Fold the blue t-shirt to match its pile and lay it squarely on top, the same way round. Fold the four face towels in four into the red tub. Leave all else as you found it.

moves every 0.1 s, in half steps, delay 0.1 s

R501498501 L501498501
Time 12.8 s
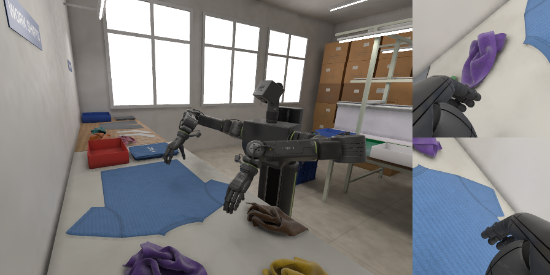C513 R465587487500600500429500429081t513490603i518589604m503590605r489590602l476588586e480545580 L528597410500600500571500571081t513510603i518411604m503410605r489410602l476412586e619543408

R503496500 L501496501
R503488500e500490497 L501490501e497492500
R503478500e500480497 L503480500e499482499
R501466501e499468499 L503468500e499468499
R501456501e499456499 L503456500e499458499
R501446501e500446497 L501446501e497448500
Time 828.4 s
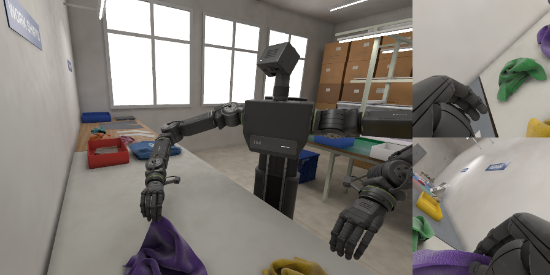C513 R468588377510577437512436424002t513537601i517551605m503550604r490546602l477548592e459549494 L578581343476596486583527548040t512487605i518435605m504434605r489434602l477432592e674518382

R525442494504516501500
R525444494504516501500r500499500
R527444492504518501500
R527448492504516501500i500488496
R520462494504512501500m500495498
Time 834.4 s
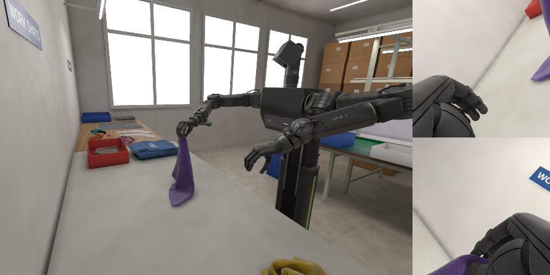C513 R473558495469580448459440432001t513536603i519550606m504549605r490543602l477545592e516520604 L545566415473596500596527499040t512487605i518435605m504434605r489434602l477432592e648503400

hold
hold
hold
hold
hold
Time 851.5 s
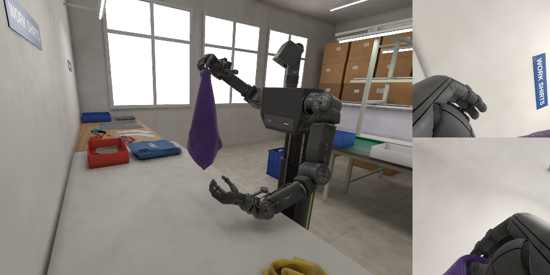C513 R500480458461559429472419448000t513537602i519550606m504549606r490543602l477545592e520470576 L515583426441447561571500570046t513490605i518432605m503432605r489431602l477429592e619583449

hold
hold
hold
hold
hold
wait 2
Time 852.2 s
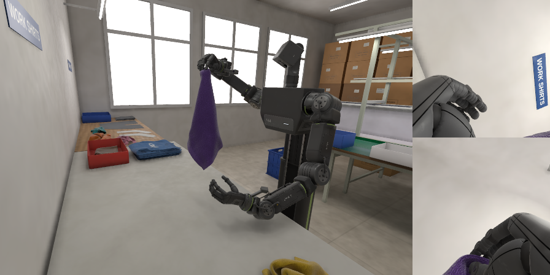C513 R500480458461559429472419448000t513537602i519550606m504549606r490543602l477545592e520470576 L515583426441447561571500570046t513490605i518432605m503432605r489431602l477429592e619583449

hold
hold
hold
hold
hold
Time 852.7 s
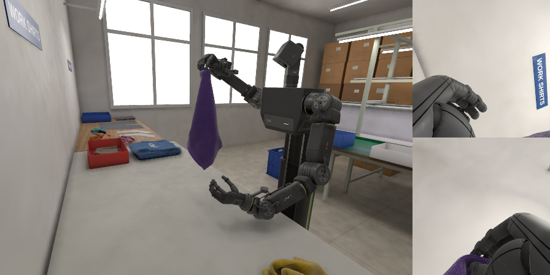C513 R500480458461559429472419448000t513537602i519550606m504549606r490543602l477545592e520470576 L515583426441447561571500570046t513490605i518432605m503432605r489431602l477429592e619583449

hold
hold
hold
hold
hold
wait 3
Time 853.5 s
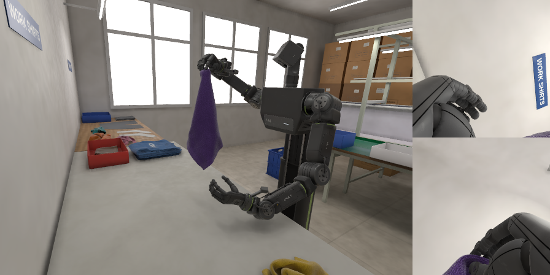C513 R500480458461559429472419448000t513537602i519550606m504549606r490543602l477545592e520470576 L515583426441447561571500570046t513490605i518432605m503432605r489431602l477429592e619583449

hold
L496492513500492500500
L489486523500486500500e505508521
L484482534500480500500e506510528
L481480537500478500500e503510531
L481480537500478500500e497512541
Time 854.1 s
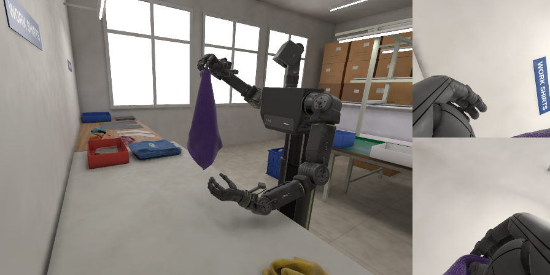C513 R500480458461559429472419448000t513537602i519550606m504549606r490543602l477545592e520470576 L512580431434447554563500577046t513490605i518432605m503432605r489431602l477429592e620585453

L481480534500478500500e491512547
L481478532
L478478529
L477478527
L475478526
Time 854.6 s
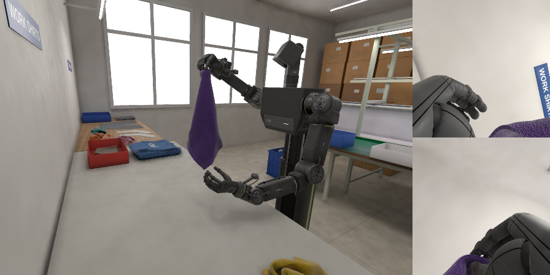C513 R500480458461559429472419448000t513537602i519550606m504549606r490543602l477545592e520470576 L507576437430447548557500582046t513490605i518432605m503432605r489431602l477429592e618586460

L474476522
L472474520
L471474519
L472476515
L479484510
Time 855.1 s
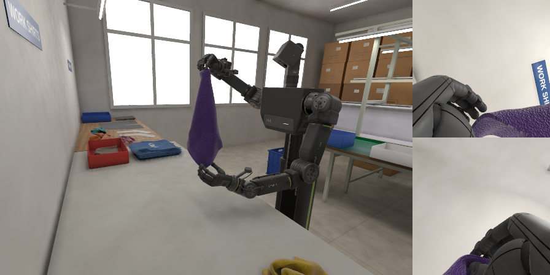C513 R500480458461559429472419448000t513537602i519550606m504549606r490543602l477545592e520470576 L500572441430447548557500582046t513490605i518432605m503432605r489431602l477429592e614586462

hold
hold
hold
hold
L503498500
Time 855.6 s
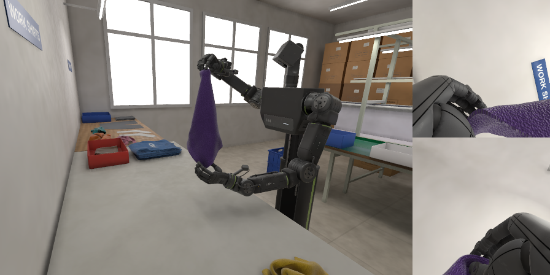C513 R500480458461559429472419448000t513537602i519550606m504549606r490543602l477545592e520470576 L499571441430447548557500582046t513490605i518432605m503432605r489431602l477429592e612585462

hold
L504498498
hold
L504498498
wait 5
Li500501500m500501500l500499500
L501496499t500497500r500502500l500502500
L498492496t501491499i500505499m500503499r500504500l500505500
L497490494t500496500i500504500m500504500r500504500l500504500
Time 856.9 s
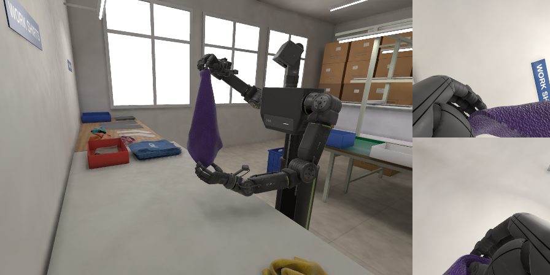C513 R500480458461559429472419448000t513537602i519550606m504549606r490543602l477545592e520470576 L499571440430447548557500582042t513487605i518433605m503433605r489433602l477431592e612585462

L496490493t500494500i500504500m500503500
Lt499502500i500501500
hold
hold
Lt500498500i500502500m500503500r500503500l500501500
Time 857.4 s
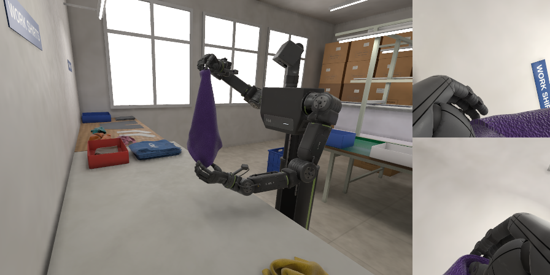C513 R500480458461559429472419448000t513537602i519550606m504549606r490543602l477545592e520470576 L499570439430447548557500582037t512486604i518436605m504436605r489435602l477433592e612585461

Lt501495500m500501500l500503500
Lt500498500i500501500m500502500r500502500l500501500
Lt500496500i500502500m500501500l500502500
Lt501490498i500506499m500504499r500503500l500503500
Lt500501500i500501500m500501500
Lt500494499i500503500m500502500
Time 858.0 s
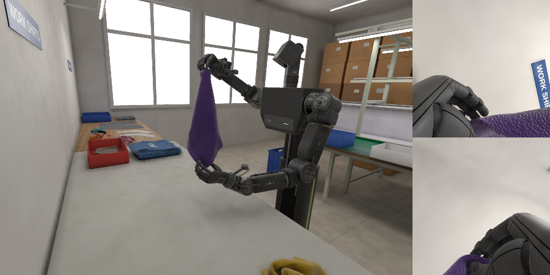C513 R500480458461559429472419448000t513537602i519550606m504549606r490543602l477545592e520470576 L499570439430447548557500582024t513477603i518442604m504440605r489440602l477437592e612585461

Lt499504501i500499501
Lt500497500i500501500r500503500l500503500
Lt500501501i500501500m500502500r500502500l500501500
Lt500497500i500502500m500501500r500502500l500503500
Lt501490497i499506499m500503499
Lt500498500i500503500m500504500r500503500l500504500
Lt500498500i500501500m500501500
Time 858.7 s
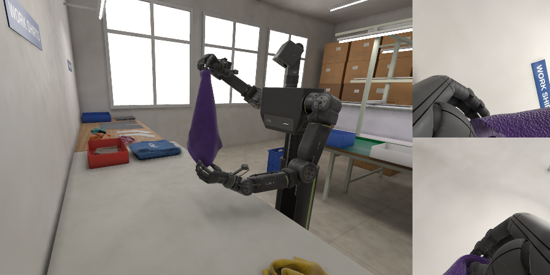C513 R500480458461559429472419448000t513537602i519550606m504549606r490543602l477545592e520470576 L499570439430447548557500582015t513472603i517446605m504443605r489443602l477442592e612585461

Lt500494499i500502500m500502500r500504500l500504500
Lt500502500i500499500m500499500r500502500l500502500
Lt500496499i500503500m500502500r500504500l500504500
Lt499503502i500500501r500501500l500501500
Lt500503501r500501500l500501500
Lt500496499i500503499m500502500r500502500l500502500
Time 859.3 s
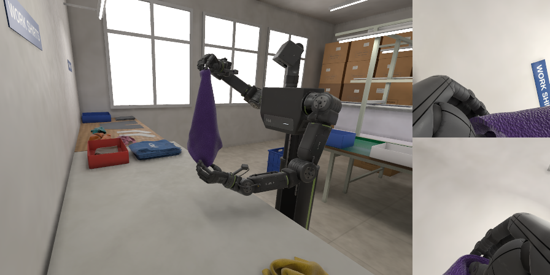C513 R500480458461559429472419448000t513537602i519550606m504549606r490543602l477545592e520470576 L499570439430447548557500582015t513473604i518446606m504446605r489448602l477446592e612585461

Lt500499500i500503500
Lt500498500i500504500m500504500
Lt500502501i500499500m500499500r500503500l500503500
Lt501494499i500503499m500502500r500503500l500503500
Lt500500501i500501500r501500500l500500499
Lt500497499i500502500m500501500r500502500l500502500
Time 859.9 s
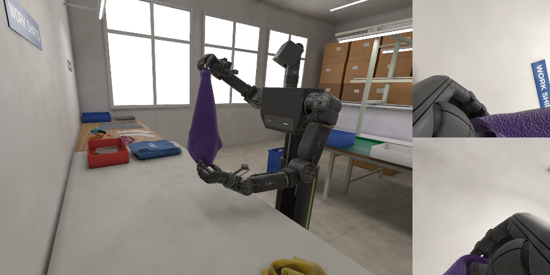C513 R500480458461559429472419448000t513537602i519550606m504549606r490543602l477545592e520470576 L499570439430447548557500582008t513469604i518450605m504448605r489452602l477450592e612585461

Lt501490496i500506498m500503499r500503500l500502500
Lt502483493i499510496m500505498l500504500
hold
Lt502485494i499509497
hold
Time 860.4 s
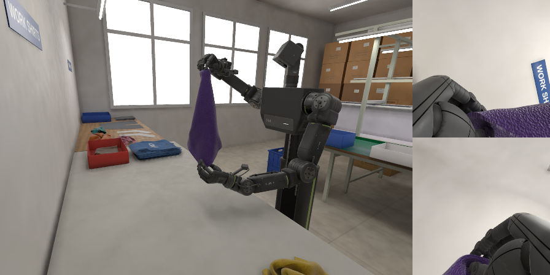C513 R500480458461559429472419448000t513537602i519550606m504549606r490543602l477545592e520470576 L499570439430447548557500582001t513465603i517453604m504451604r490455602l477454592e612585461

Lt502485493m500504499
Li500510496r500501500
Lt502484493
Ll500501500
Lm500504498r500501500
hold
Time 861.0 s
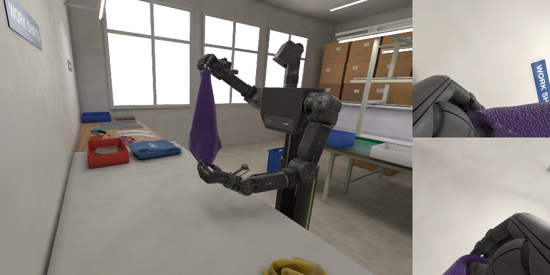C513 R500480458461559429472419448000t513537602i519550606m504549606r490543602l477545592e520470576 L499570439430447548557500582001t513465603i517453605m503451604r490456602l477454592e612585461

hold
hold
hold
hold
hold
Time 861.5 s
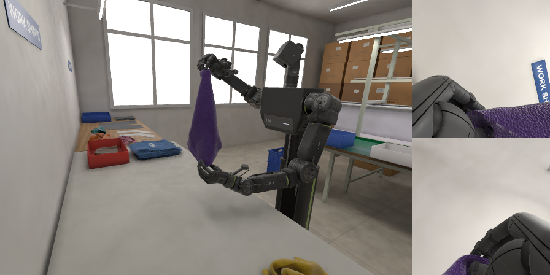C513 R500480458461559429472419448000t513537602i519550606m504549606r490543602l477545592e520470576 L499570439430447548557500582000t513465603i517453605m503452604r490457602l477455592e612585461

hold
hold
hold
hold
hold
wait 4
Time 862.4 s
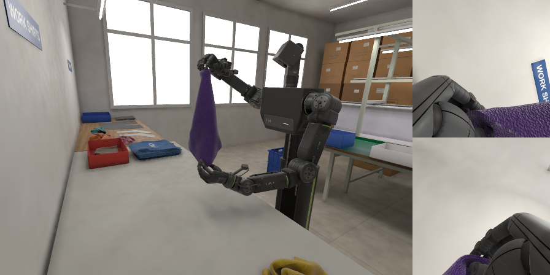C513 R500480458461559429472419448000t513537602i519550606m504549606r490543602l477545592e520470576 L499570439430447548557500582000t513465603i517453605m503452604r490457602l477455592e612585461

R503498503 L503498500499498501500
R497502511 L506494497493498499500
R491504521501500499500 L507492493486498495500
R484508529 L510488490480498489500
R482510533503500497500 L511486488476498488500
R481514534504500498500 L512482487474498486500
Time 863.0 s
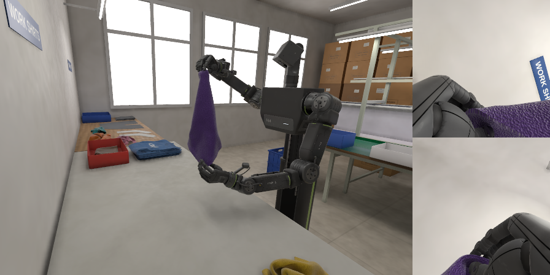C513 R497482462461560430471420448000t513537602i519550606m504549606r490543602l477545592e519472580 L499569438427455552556505583000t513465603i517453605m503452604r490457602l477455592e614585457

R481516537506500497500 L514480486471498486500
R478518540 L514478486470498485500
R478518540506502497500e505508535 L514478486470498485500
R475522543506502497500e506508534 L512476487469498484500
R475522543506502497500e506508534 L512474487466498484500
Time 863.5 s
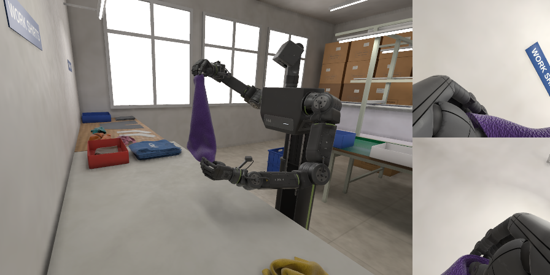C513 R492486470462563432469422445000t513537602i519550606m504549606r490543602l477545592e520474588 L501565436423475558556516581000t513465603i517453605m503452604r490457602l477455592e620583447

R475524543506502497500e505512535 L511470488464498482500
R475526543506502497500e505514532 L513468490463498481500
R475528543506502497500e505514532 L511466491463498481500
R475530543506502497500e505514532 L513466493461498480500
R475532543506502497500 L511462494460498481500
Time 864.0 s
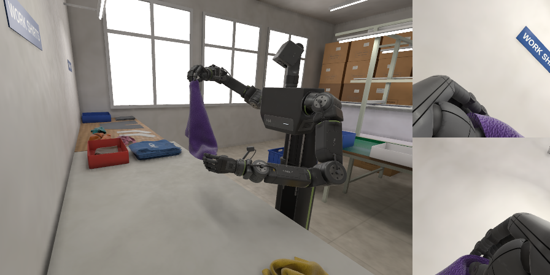C513 R487491478463566435467425443001t513537602i519550606m504549606r490543602l477545592e521477595 L503560434420501560558529576000t513465603i517453605m503452604r490457602l477455592e625575430

R474534542507502496500 L510462496460498481500
R474534542507502496500 L508460497460498481500
R474536542507502496500 L508460497459498480500
R475536540506502497500 L508458500459498480500
R477538539506500497500 L507458501457498478500e490376424
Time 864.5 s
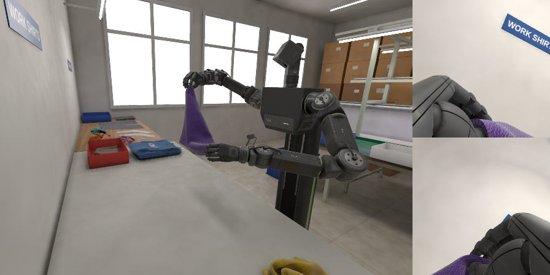C513 R481500487464570439464429440001t513537602i519550606m504549606r490543602l477545592e522481601 L504552433421531554562543566000t513465603i517453605m503452604r490457602l477455592e627556412

R477538536507502496500 L507458504458496477500e487376435
R477538536507502496500 L506458503458496477500e483380448
R478538534507502496500 L506458506460496478500e481392462
R481538532506502497500 L504458507460498478500
R482538530506502497500e496528513 L503458508460498478500
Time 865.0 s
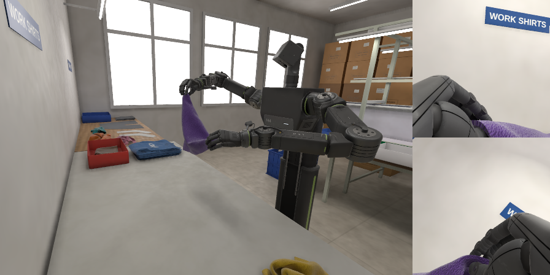C513 R476507494465573442462432437001t513536603i519550606m504549605r490543602l477545592e523483605 L505546433426554540566550556000t513465603i517453605m503452604r490457602l477455592e623533402

R482538527506502497500e495532514 L502458513460498478500
R484538526506500497500e495530511 L500460514461498480500
R482538524506500497500e496526510 L499460516461498480500
R485536522506502497500e496520507 L500462517463498481500
R486534520506502497500e497520509 L500462517463498481500
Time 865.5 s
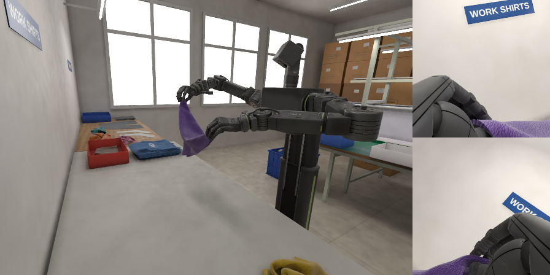C513 R472515499466576445460435435001t513536603i519550606m504549605r490543602l477545592e523489608 L505539435435572522573553543000t514465603i517453605m503452604r490457602l477455592e618518400

R489532517506502497500e496518504 L499464518464498482500
R489532517506502497500 L498466517467498482500
R490530516 L496468518469498484500
R492530514506500497500 L496470518470498485500
R493528513 L496470518471498486500
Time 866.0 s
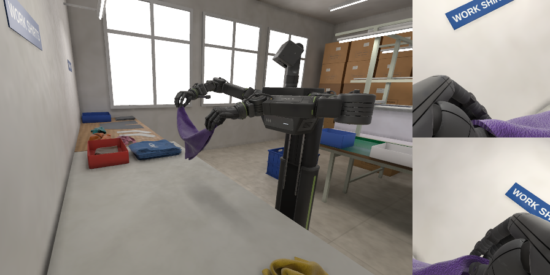C513 R469522502467579448458438433001t513536603i519550606m504549605r490543602l477545592e522493609 L504532438444583503579553531000t514465603i517453605m503452604r490457602l477455592e611508402

R493526510504502498500e494514497 L498472517474498486500
R495522509504502498500e494518500 L498474517474498486500
R496522507504502498500e494514497 L498476517479498488500
R504526501 L497478514484500490500
R514530494501500499500 L496478513
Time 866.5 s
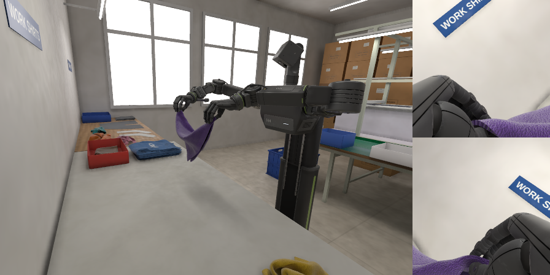C513 R468528504468581450456441432001t513536603i519550606m504549605r490543602l477545592e522495610 L503528441451587488583550524000t514465603i517453604m503452604r490457602l477455592e605501406

R521534487503498497500 L497478511497502500500
R524536484 L497478511499504501500
R525536482504498498500 L497480511
R528536482 L496480510500504500500
R527536484503498500500 L496480510e494482506
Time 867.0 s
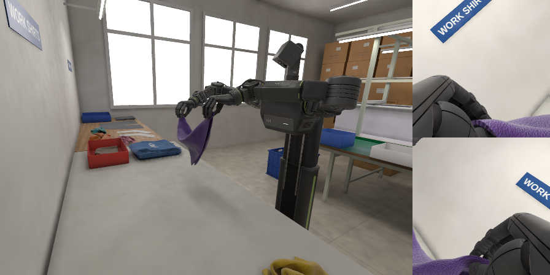C513 R472535501470582452456443430001t513536603i519550606m504549605r490543602l477545592e520500608 L502524443452587487584550521000t514465603i517453604m503452604r490457602l477455592e603499407

R527536484501498499500 L497478511500504500500
R524536484501498499500t501510496i498491496m500496498r500502500l500502500 L496478513
R524536484501498499500t500499500i498496498m500499499r500505500l500505500 L496480513500504500500
R524536484504498498500t500488502i499505500m500506500r500509500l500511500 L496480513
R525536482t500491502i499500500m500502500r500507500l500506500 L497480511
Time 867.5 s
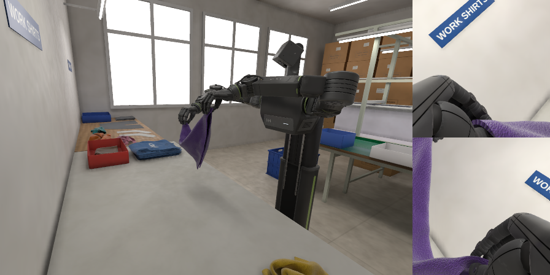C513 R477544498471583453457445429008t513531604i518551605m503552605r490549602l477552592e518505607 L500519446452587488585550519000t514465603i517453605m503452604r490457602l477455592e602495408

R527536484t500486501i500507500m500507500r500509500l500508500 L497478511501504501500
R527536484501498499500t500496501i500502500m500501500r500504500l500503500 L497478511
R525538485501498499500t500493500i500507500m500506500r500508500l500508500 L497478511
R527538490t500499500i500502500m500501500r500502500l500503500 L497480511500502500500
R536540520499502501500t500494500i500507500m500507500r500507500l500507500 L496486510
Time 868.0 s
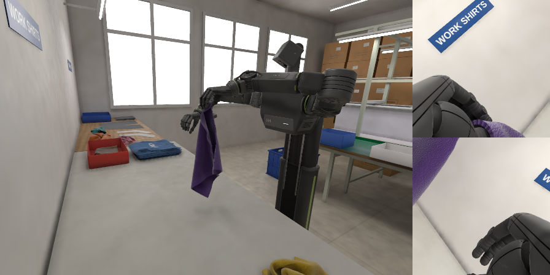C513 R481551495472584454457446428023t513521605i517557606m503557605r490558602l477559592e516510604 L499516448451587490585550518000t514465603i517453605m503452604r490457602l477455592e601494409

R548542554493506504500t500499500i500501500m500501500r500501500l500501500 L495492511500502500500
R555544581489508506500t500494500i500506500m500506500r500506500l500506500 L496496513
R558544586486510509500t500499500i500501500m500501500r500501500l500501500 L497496514
R554540577486510509500t500494500i500506500m500506500r500506500l500506500 L499498510
R549536558486510509500 L500498506
